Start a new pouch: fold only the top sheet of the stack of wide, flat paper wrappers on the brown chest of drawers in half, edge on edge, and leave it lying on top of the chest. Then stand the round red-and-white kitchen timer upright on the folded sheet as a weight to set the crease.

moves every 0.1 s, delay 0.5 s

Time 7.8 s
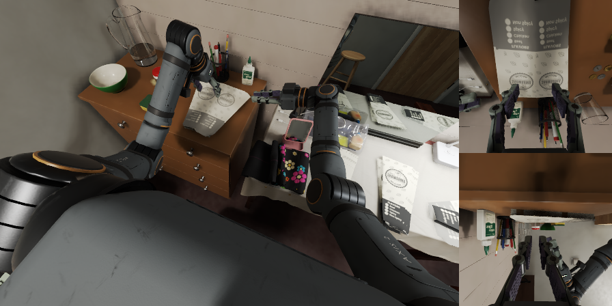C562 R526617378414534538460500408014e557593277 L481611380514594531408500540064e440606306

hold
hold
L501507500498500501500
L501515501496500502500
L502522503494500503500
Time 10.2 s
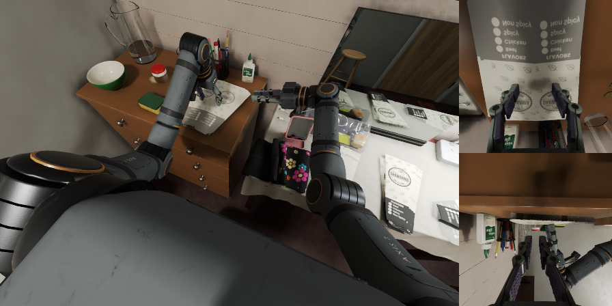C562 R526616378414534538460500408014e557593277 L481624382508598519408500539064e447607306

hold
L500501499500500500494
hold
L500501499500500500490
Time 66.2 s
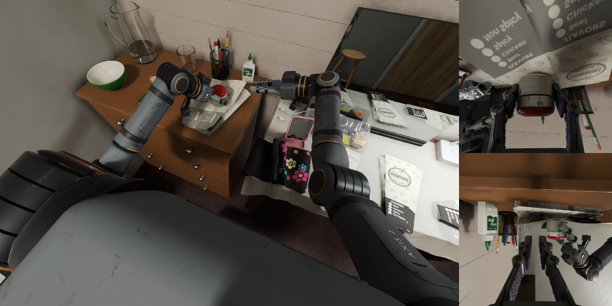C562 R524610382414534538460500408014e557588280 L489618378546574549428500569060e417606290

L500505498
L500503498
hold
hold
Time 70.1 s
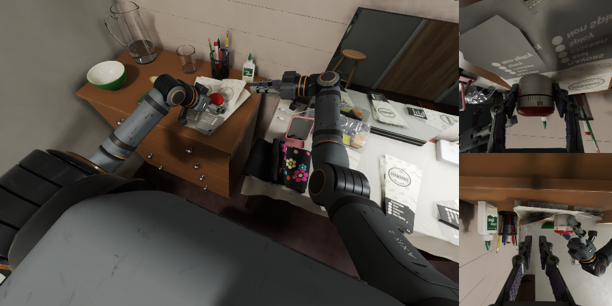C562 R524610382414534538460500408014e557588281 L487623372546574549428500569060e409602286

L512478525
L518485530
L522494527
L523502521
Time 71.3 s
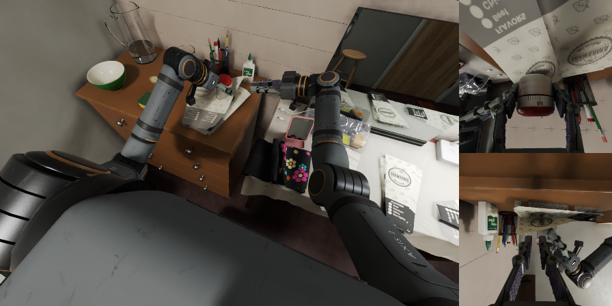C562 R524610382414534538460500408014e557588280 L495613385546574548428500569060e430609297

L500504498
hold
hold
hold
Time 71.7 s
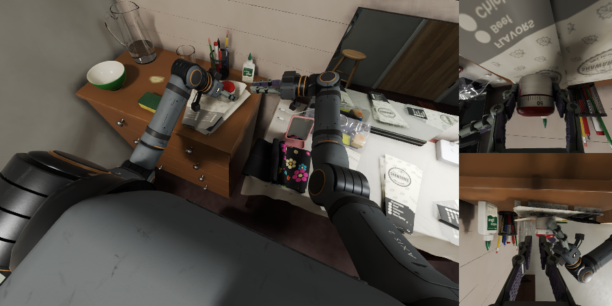C562 R524610382414534538460500408014e557588280 L497620385546574549428500569060e434612293

hold
hold
L500499499500500500510
L500499499500500500509
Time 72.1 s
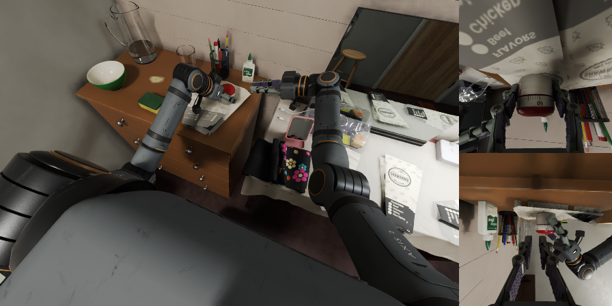C562 R524610382414534538460500408014e557588280 L497623385546574549428500569060e434613292

hold
hold
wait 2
L501498499500500500514
hold
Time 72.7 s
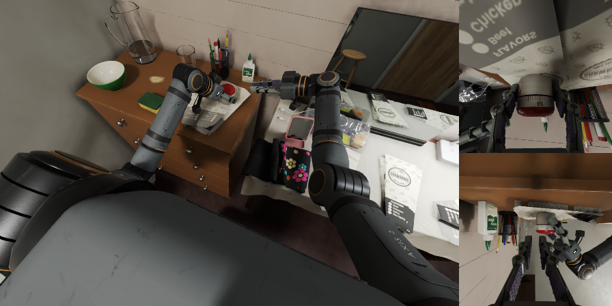C562 R524610382414534538460500408014e557588281 L497623385546574549428500569063e434612292

hold
hold
hold
hold
hold
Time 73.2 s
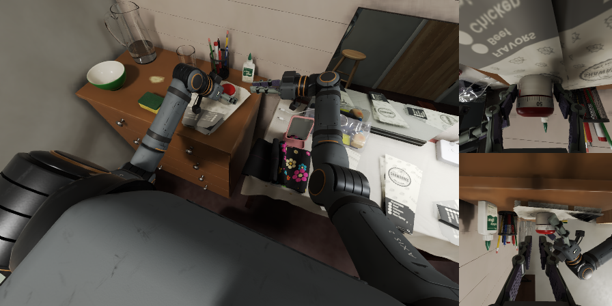C562 R524610382414534538460500408014e557588281 L497623385546574549428500569070e434612292

hold
L500498498
L498494497500500500503
L496488494
L491477489
L487466484
L482456480
L480449478
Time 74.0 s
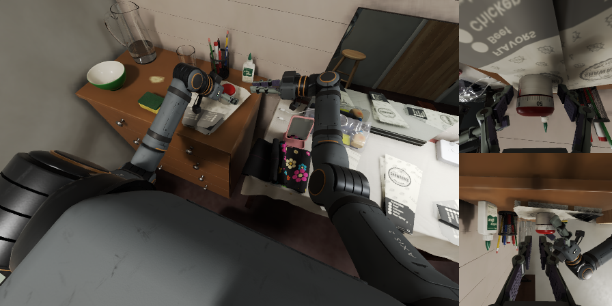C562 R524610382414534538460500408014e557588280 L497622385546574548428500569084e435612292

L479448477
L481452478500500500500
L487466483
L493480489
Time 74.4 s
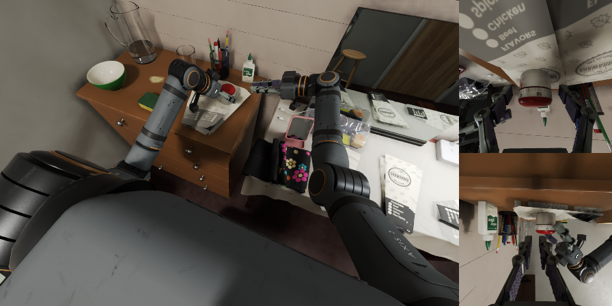C562 R524610382414534538460500408014e557588280 L495617383546574549427500569087e430611293

hold
hold
hold
hold
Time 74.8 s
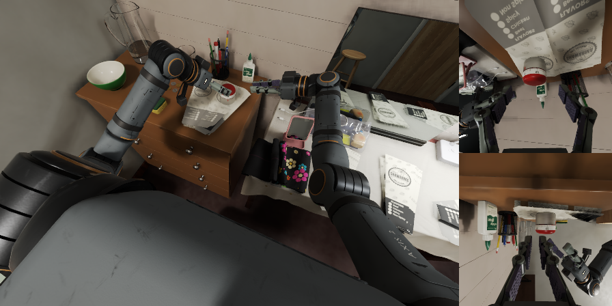C562 R524610382414534538460500408014e557588281 L489602376546574549427500569087e413599298

hold
L499499499500501500492
L497502498500508501500
L494505497500515501485
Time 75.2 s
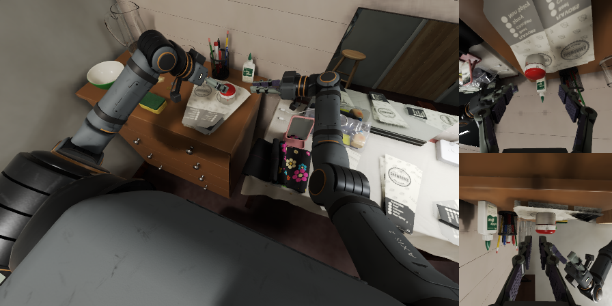C562 R524610382414534538460500408014e557588281 L487598374546574549427500569087e407593299

L492507496500521501500
L491507495500523500488
L491508495500524500500
L492508496500524500492
L492509496500525501500
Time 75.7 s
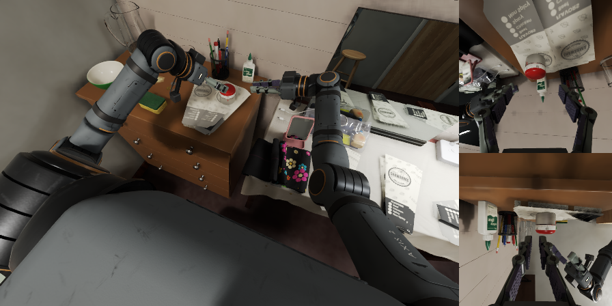C562 R524610382414534538460500408014e557588281 L487598374547574548429500570085e406592299

L493510497500525501492
L493511497500525501500
L494512497500525500491
L494513496500525501500
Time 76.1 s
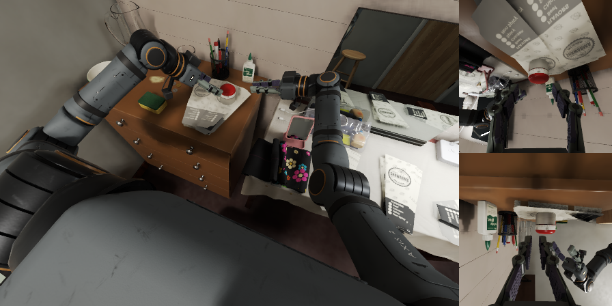C562 R524610382414534538460500408014e557588281 L485601373556575536446499584065e397581299

L495514497500525501491
L495515497500525501500
L496515497500525501491
L496515498500526501500
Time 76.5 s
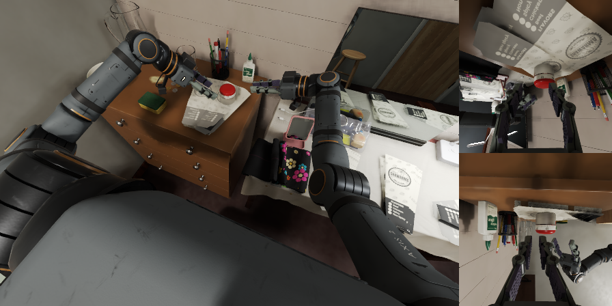C562 R524610382414534538460500408014e557588280 L483604373562575520470499595052e398582299

L496516498500526501491
L497517499500525501500
L498518498500524501500
L499520498500518501500
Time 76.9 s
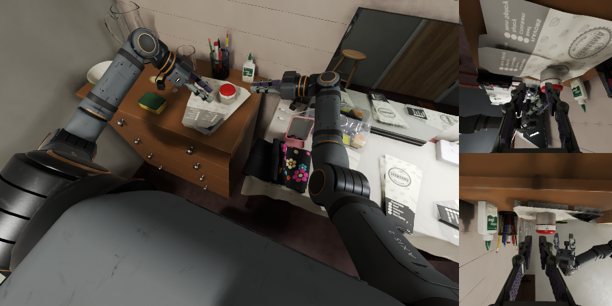C562 R524610382414534538460500408014e557588280 L481609372565576503496499600038e406589302

L499521498
L499520498
L499517499
L500513499
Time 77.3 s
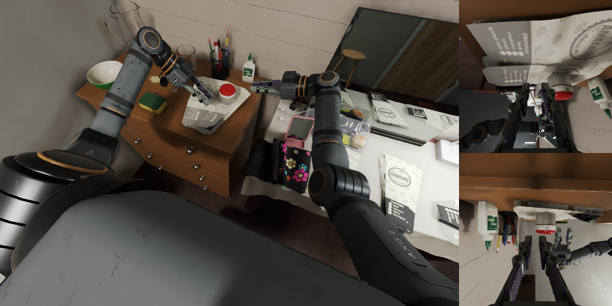C562 R524610382414534538460500408014e557588280 L479614372563576486523500597023e417594307

L500508499
hold
L500500498
L499494496
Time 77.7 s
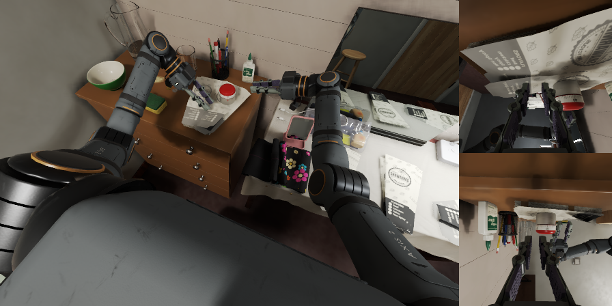C562 R524610382414534538460500408014e557588280 L479620372560576476538500593023e424596310

L498487493
L495484485
L493485479
L493494478
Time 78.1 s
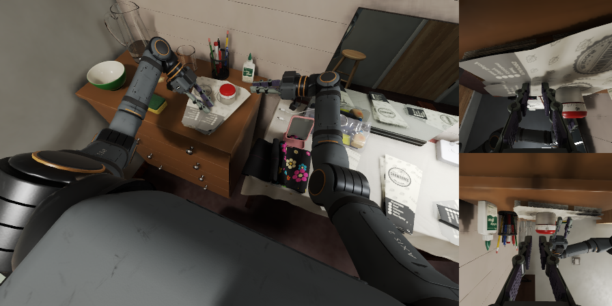C562 R524610382414534538460500408014e557588280 L479623372560576476538500593023e424597309

L495502483
L497509490
L498512495
L499511498
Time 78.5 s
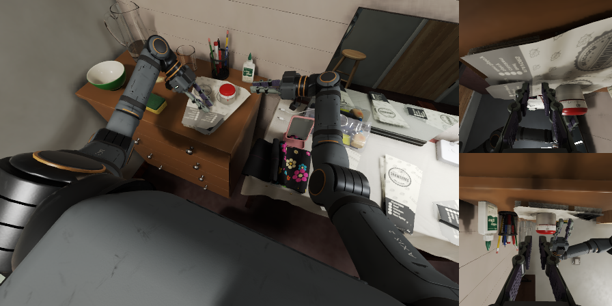C562 R524610382414534538460500408014e557588280 L478621371560577476537500593023e422597308

L499508499
hold
L500501498
L500494498
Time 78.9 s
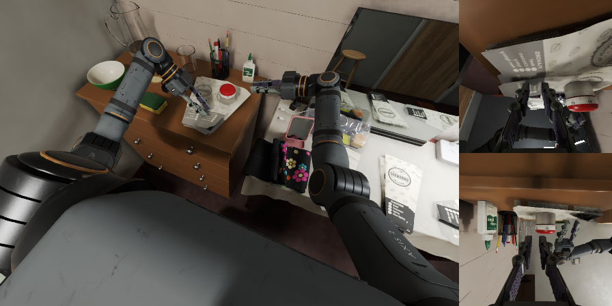C562 R524610382414534538460500408014e557588281 L476621366559577476538500593023e416596305

L499487495
L497484488
L494485481
L494494480
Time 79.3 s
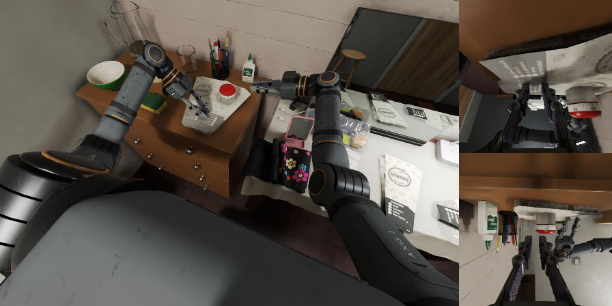C562 R524610382414534538460500408014e557588281 L476623366560576476538500593023e416596304

L494502484
L497509490
L498512495
L499511497
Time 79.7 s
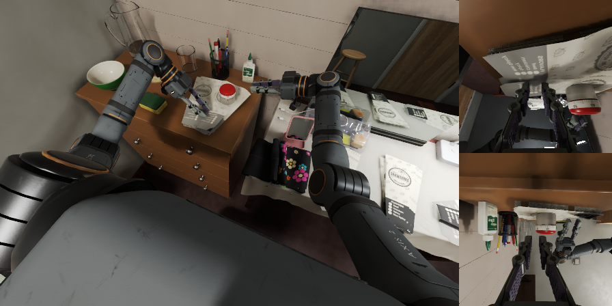C562 R524610382414534538460500408014e557588280 L475621365560577476537500593023e414595303

L500508498
hold
hold
hold
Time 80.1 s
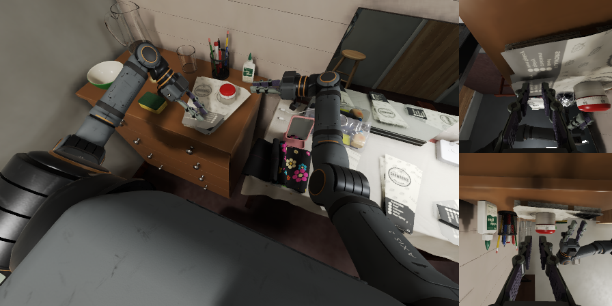C562 R524610382414534538460500408014e557588281 L474621360559577476537500593023e408592300

hold
hold
hold
L500499498
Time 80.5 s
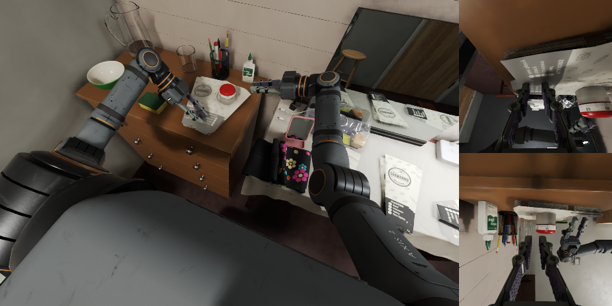C562 R524610382414534538460500408014e557588281 L473624360560576476538500593023e408593299

L500495499
L499489499
L497481500500500500520
L492470505
L486461511501500500540
L480457518500500500540
L476457523500500500540
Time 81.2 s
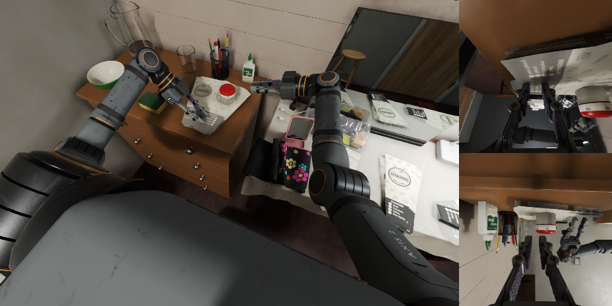C562 R524610382414534538460500408014e557588281 L473623360560577476538500593023e408593299

L476462525500500500540
L478468524500500500533
L485478517
hold
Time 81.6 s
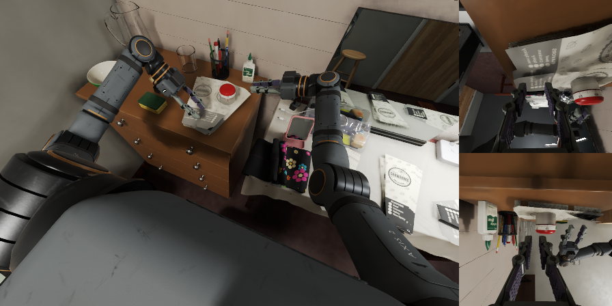C562 R524610382414534538460500408014e557588281 L471615362560577476538500593042e406590301

hold
hold
hold
L500499499
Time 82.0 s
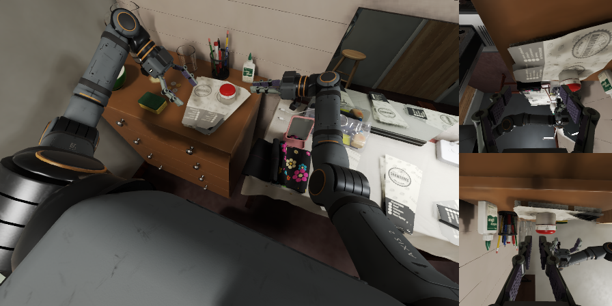C562 R524610382414534538460500408014e557588280 L464603369560576476538500593095e407584308

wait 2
R505485496500500500526 L500499498
R510471493500500500540
R518460488500500500540
R524457483500500500540
R530462478500500500540
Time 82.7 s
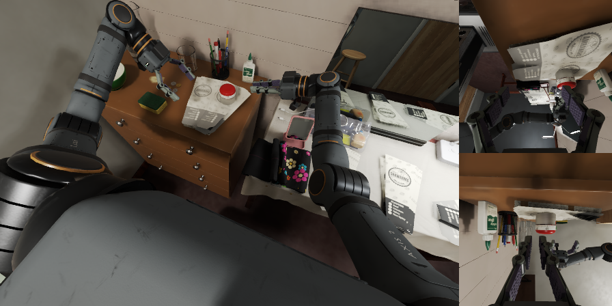C562 R524610382414534538460500408014e557588280 L462602371560577476538500593096e409584310

R532469476500499500540
R525480480500499500540
R515489487500499501531
hold
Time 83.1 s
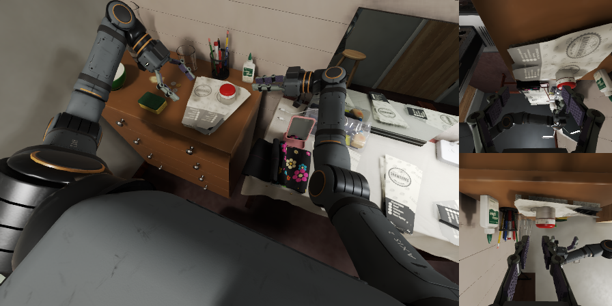C562 R527604381414535538460500408031e558589280 L462602371560576476538500593096e409584310

hold
hold
hold
hold
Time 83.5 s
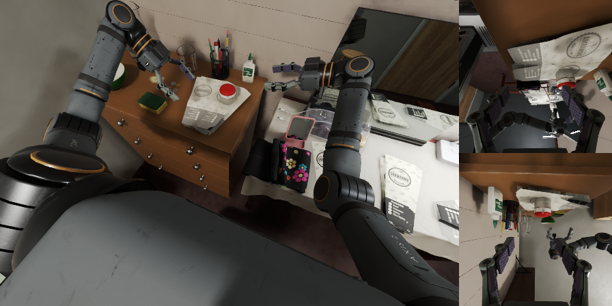C562 R536593375414535538460501409087e561592277 L462602371560577476538500593096e409584310

hold
hold
hold
hold
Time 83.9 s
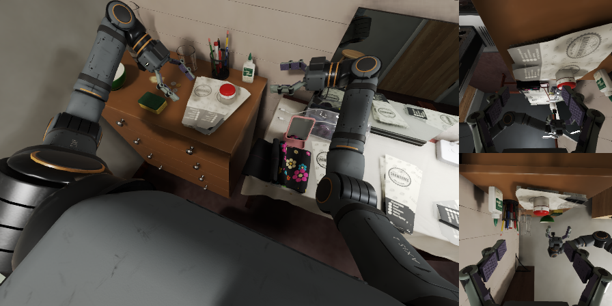C562 R537593374414534538460500408104e562592277 L462602371560576476538500593096e409584310

hold
hold
hold
hold
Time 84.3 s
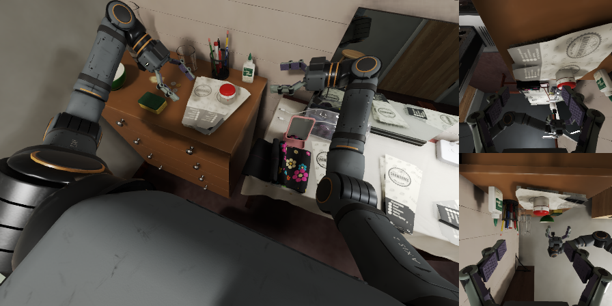C562 R537593374414534537460500408104e562592277 L462602371560577476538500593096e409584310

hold
hold
hold
hold
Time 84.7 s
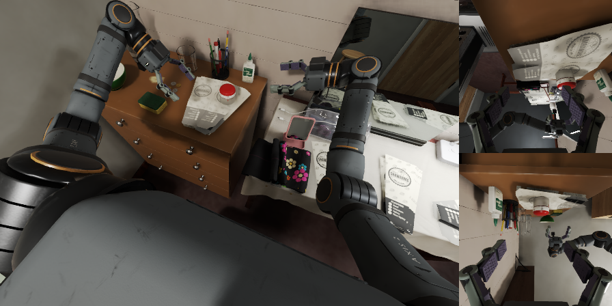C562 R537593374414534537460500408104e562592277 L462602371560577476538500593096e409584310

done
